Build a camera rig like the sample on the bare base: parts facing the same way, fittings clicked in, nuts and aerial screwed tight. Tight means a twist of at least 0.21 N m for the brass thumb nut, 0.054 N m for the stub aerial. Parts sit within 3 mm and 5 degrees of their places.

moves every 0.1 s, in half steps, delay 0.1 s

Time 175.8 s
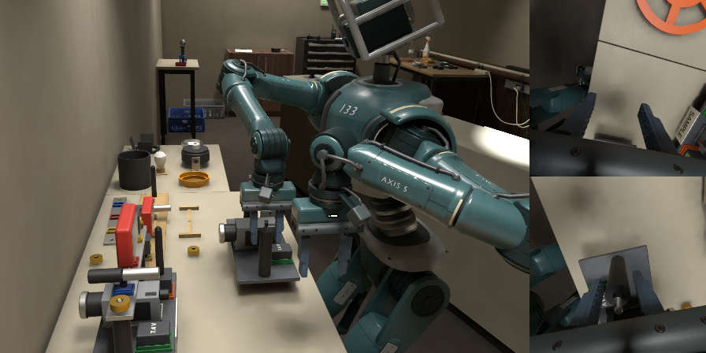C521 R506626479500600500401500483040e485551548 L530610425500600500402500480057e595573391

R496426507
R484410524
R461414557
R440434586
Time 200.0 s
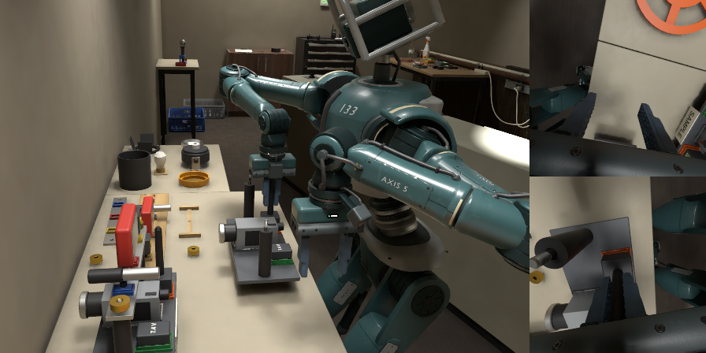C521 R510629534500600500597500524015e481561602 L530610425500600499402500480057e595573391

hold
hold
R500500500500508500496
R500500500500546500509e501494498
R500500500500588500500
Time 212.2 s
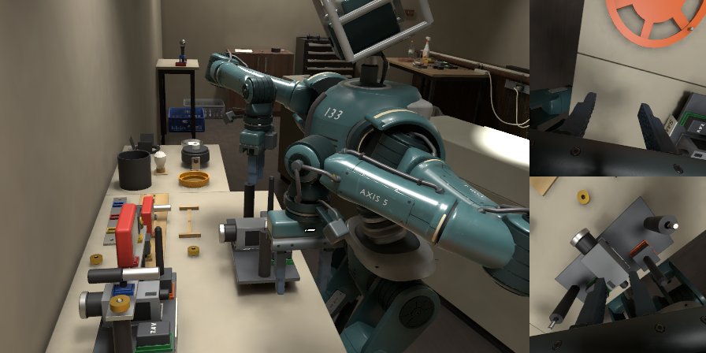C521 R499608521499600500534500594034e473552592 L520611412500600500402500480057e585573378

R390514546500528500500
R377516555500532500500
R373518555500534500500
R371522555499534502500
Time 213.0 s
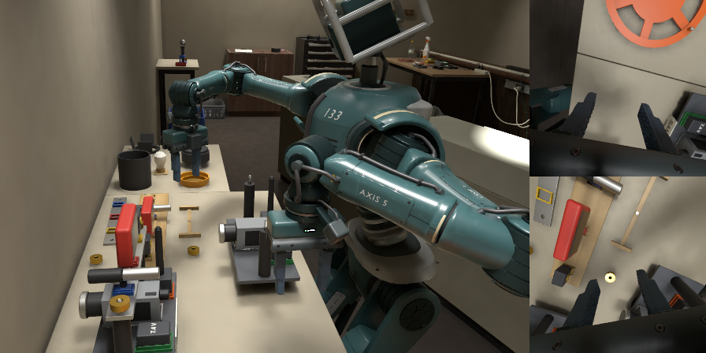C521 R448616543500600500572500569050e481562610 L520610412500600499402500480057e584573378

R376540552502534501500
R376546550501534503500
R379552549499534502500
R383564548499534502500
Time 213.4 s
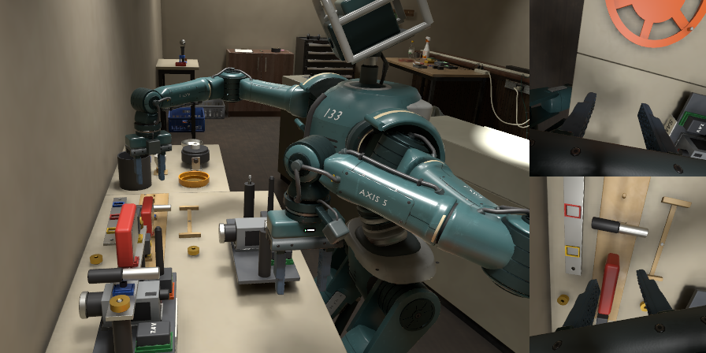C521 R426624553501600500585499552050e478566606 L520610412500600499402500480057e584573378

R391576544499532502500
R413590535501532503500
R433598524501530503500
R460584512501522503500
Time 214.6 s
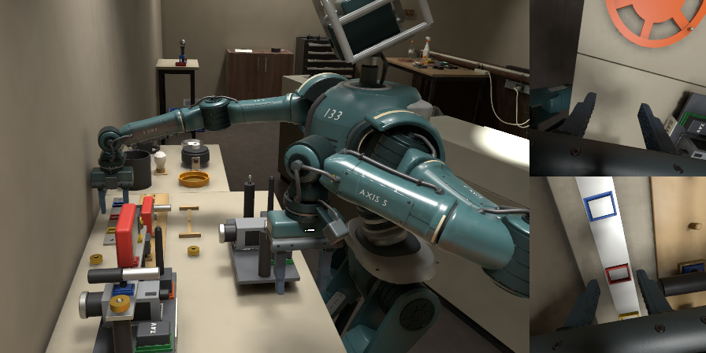C521 R399655564500600500598500521050e470583583 L520611412500600500402500480057e584573378

R499528502
R501516498
R500506500
R500502500
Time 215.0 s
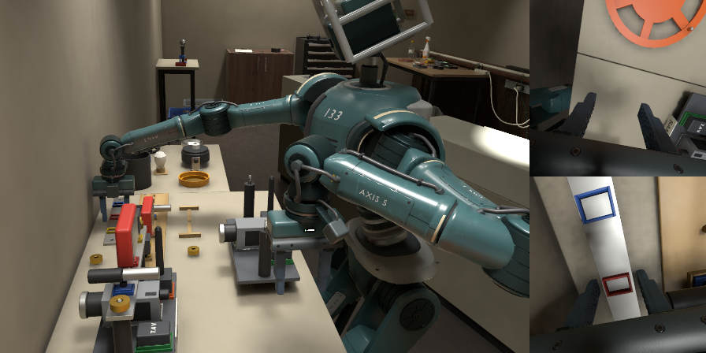C521 R399659565500600500598501521050e470585582 L520610412500600500402500480057e584573378

hold
R500502500502500501478
hold
hold
hold
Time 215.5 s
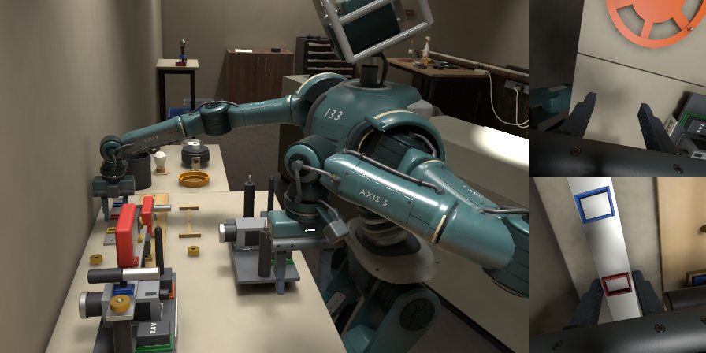C521 R399659565500600501598500521040e470585582 L520611412500600500402500480057e584573378

R498498499
R498482499
R501456498
R513414494
R528380486498496499500
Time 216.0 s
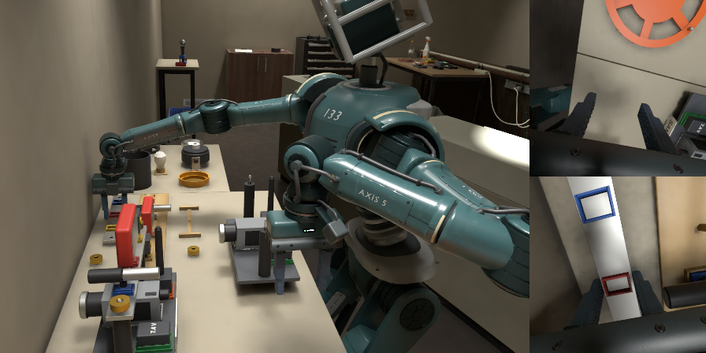C521 R399655564499600501598501521039e470583584 L520611412500600500402500480057e584573378

R547372478498478499500
R562380470500454500500e523434560 Le500498500
R574396465501426498500
R582408462501402498500
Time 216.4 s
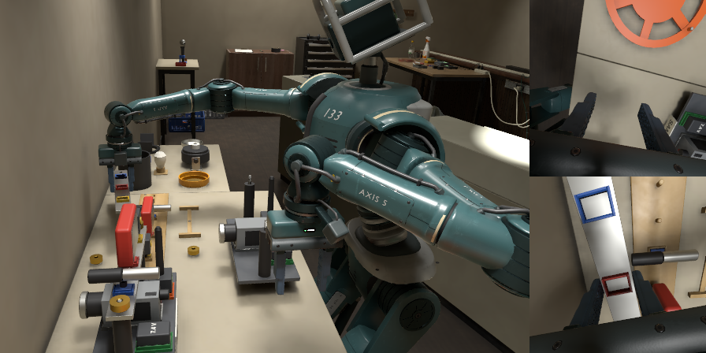C521 R410628559499600500591501542039e475567600 L520610412500600499402500480057e584573378

R590420458501390498500
R595426455500388500500
R598434452500388500500
R602444451500390500500
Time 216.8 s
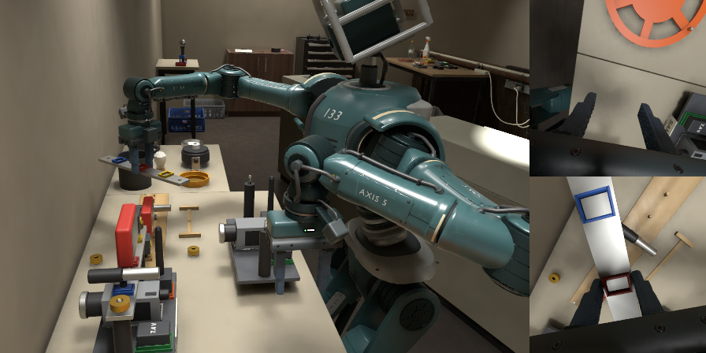C521 R428612551499600500536500593039e479561607 L520611412500600500402500480057e584573378

R605452450502390501500e510476509
R607458449502388501500e505480504
R610464447501388498500e499484496
R612474446501388498500e494488487
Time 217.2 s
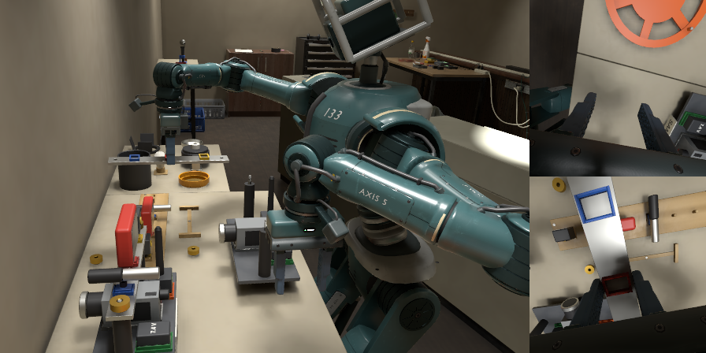C521 R450603541499600501458499591039e481557608 L520610412500600500402500480057e585572378

R614484447501388498500e488488477
R612494446500388500500
R605514450500392500500
R594534457501400498500
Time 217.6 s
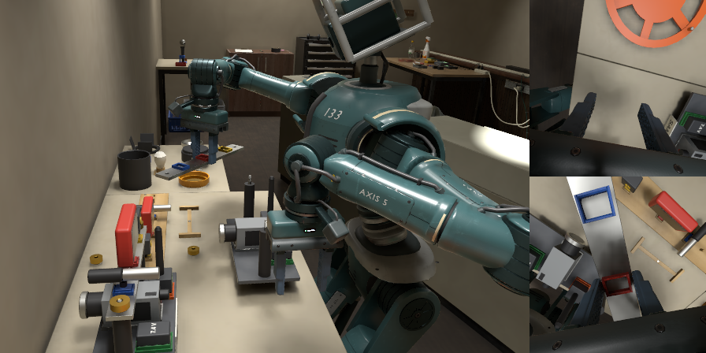C521 R470600531499600500409499542039e479556605 L520611412500600500402500480057e585573378

R562542470501422498500
R530538485501450498500
R510522495498476499500
R503508499498492499500
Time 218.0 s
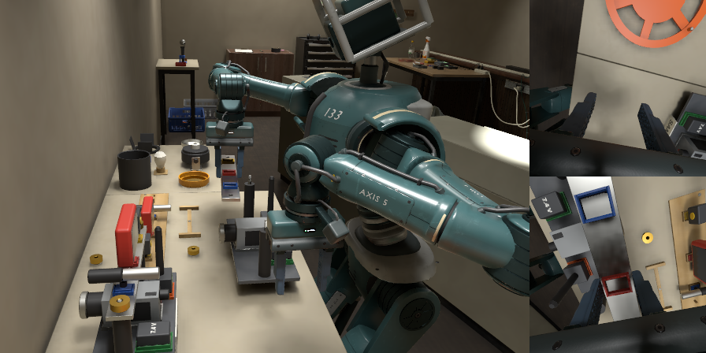C521 R484608525500600501401500484039e475560599 L520611412500600499402500480057e585573378

hold
hold
R525500483
R551502466500502500500
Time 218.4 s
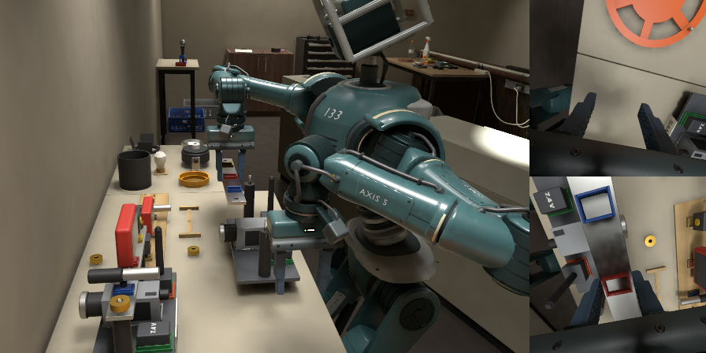C521 R484609524500600500401500483039e474561597 L520611412500600499402500480057e585573378

R560502459
R552502462e483486444
R543502470e487488449
R537502476e490492459
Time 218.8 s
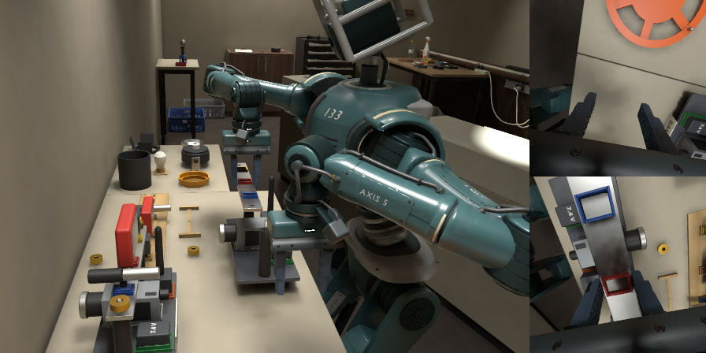C521 R496610516500600500401500484039e470558586 L520610412500600499402500480057e585572378

R527504481e493496468
R519506487
hold
hold
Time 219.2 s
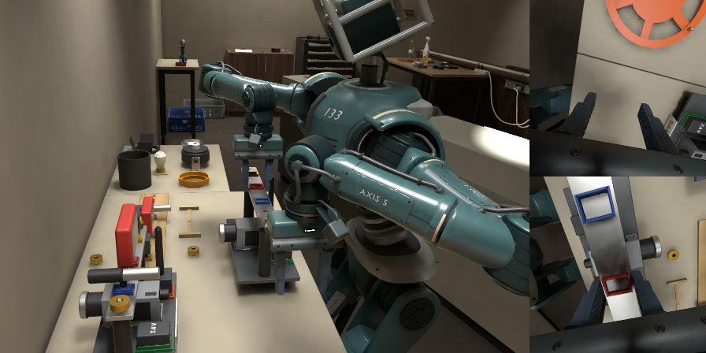C521 R501611513500600500401500484039e469558581 L520611412500600499402500480057e585573378

hold
R500502500
R499504497
R499508497
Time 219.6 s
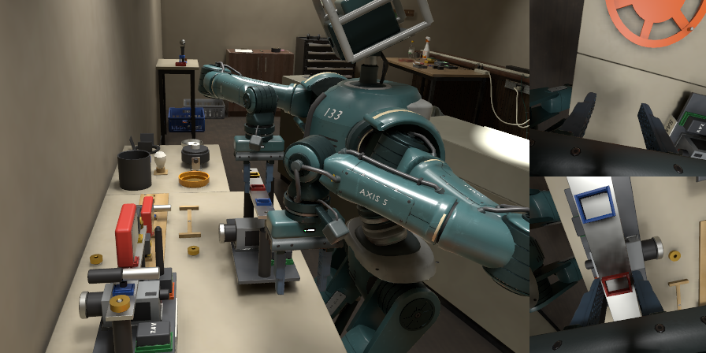C521 R501611513500600500401500484039e469558581 L520611412500600499402500480057e585573378

R500510500
R500512500
R500512500
R500508500
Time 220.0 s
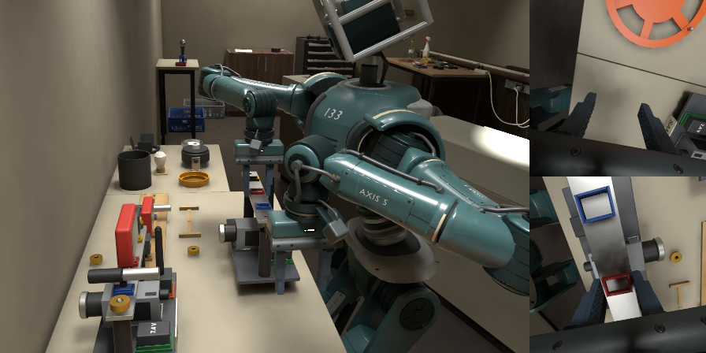C521 R501614513500600500401500484039e469559581 L520610412500600499402500480057e585573378

hold
hold
hold
R500506500
R500514500
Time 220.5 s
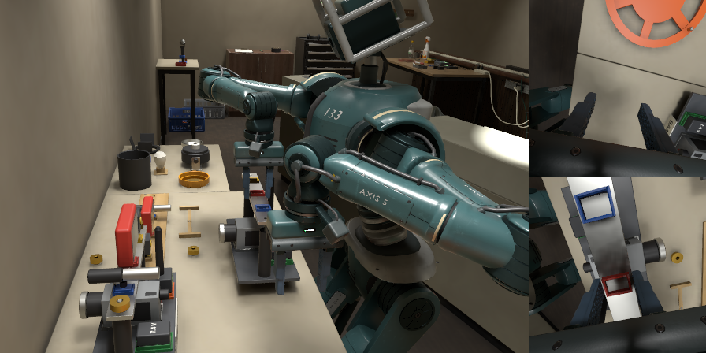C521 R501615513500600500401500484039e469560581 L520611412500600500402500480057e585573378

R500516500
R500512500
R500506500
hold
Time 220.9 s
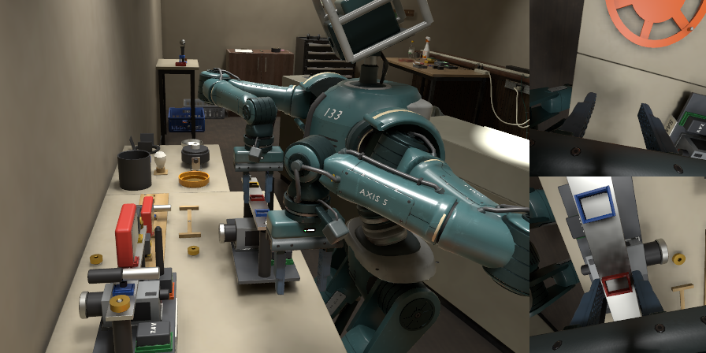C521 R501618513500600499401500484039e469562581 L520610412500600499402500480057e585573378

hold
hold
R502502501
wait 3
R498498499
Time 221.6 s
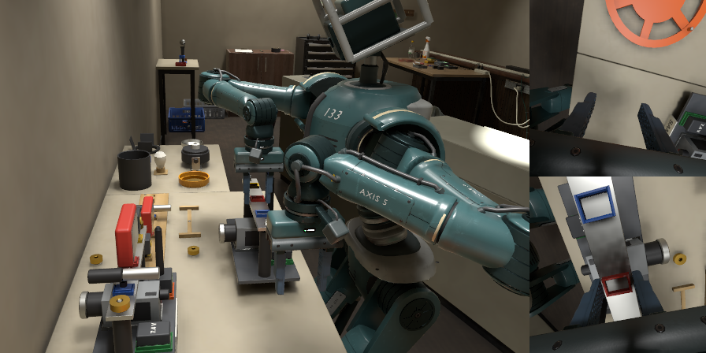C521 R501618513500600500401500484039e468562581 L520611412500600499402500480057e585573378

R498498499500502500500
R498498499
R498498499
R498498499500502500500
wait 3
R500504500
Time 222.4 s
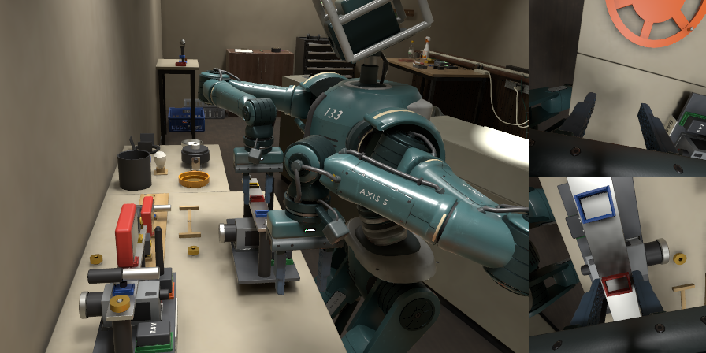C521 R501618513500600500401500484039e468562580 L520610412500600499402500480057e585573378

R500508500
hold
R498504499498500499500
hold
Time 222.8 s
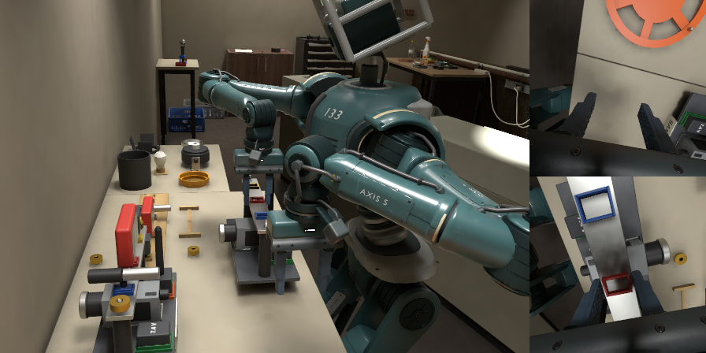C521 R501619513500600501401500484039e468563580 L520610412500600500402500480057e585573378

hold
R500498500500500500500
hold
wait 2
R500500500500500500513
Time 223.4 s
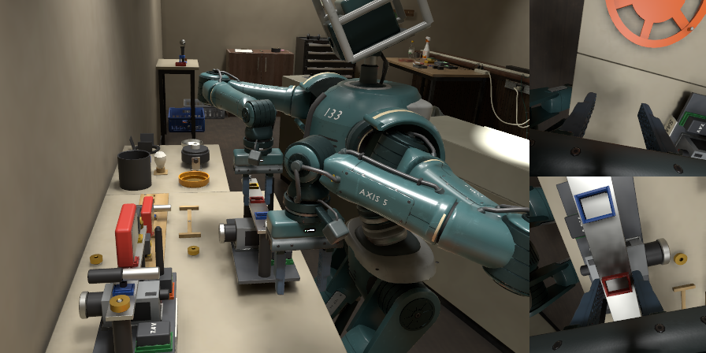C521 R501619513500600501401501484039e468563580 L520611412500600500402500480057e585573378

hold
hold
hold
hold
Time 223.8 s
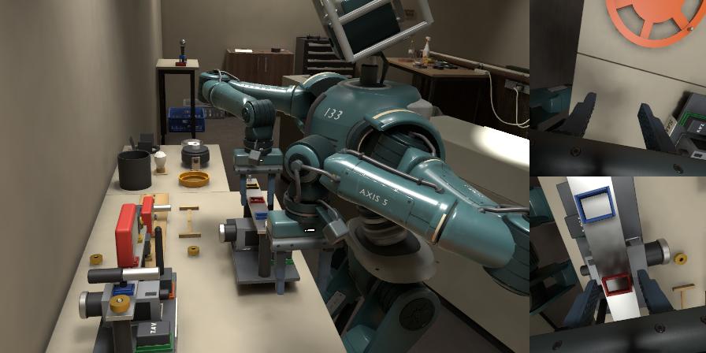C521 R501619513500600501401501484052e468563580 L520610412500600499402500480057e585573378

R500490500
R499476502
R477462499501494503500
R449458496503484503497
R412472492506474502500
